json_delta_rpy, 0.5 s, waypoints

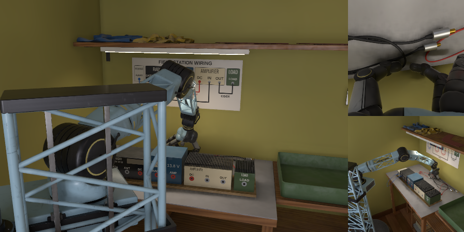R 776 -659 19, 37 -11 -92, 67 72 18, 17, tips 0 -21 158, 30 124 158, 0 19 160, -30 125 157. Base. Camera -719 98 636, 88 -40 -24, -41 -91 1

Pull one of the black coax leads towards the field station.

{"arm": {"position": {"x": 0.1, "y": 1.0, "z": -0.4}, "rotation": {"roll": 0.0, "pitch": 0.1, "yaw": 0.0}, "grip": 0.05, "thumb": {"thumb_x": 0.0, "thumb_y": 5.0, "thumb_z": 0.1}, "index": {"index_x": 0.0, "index_y": 1.0, "index_z": -0.7}, "middle": {"middle_x": 0.0, "middle_y": -4.6, "middle_z": 0.3}, "ring": {"ring_x": 0.0, "ring_y": -0.1, "ring_z": 0.1}}, "base": {"forward": -0.1, "left": 0.0, "turn_left": 0.0}}
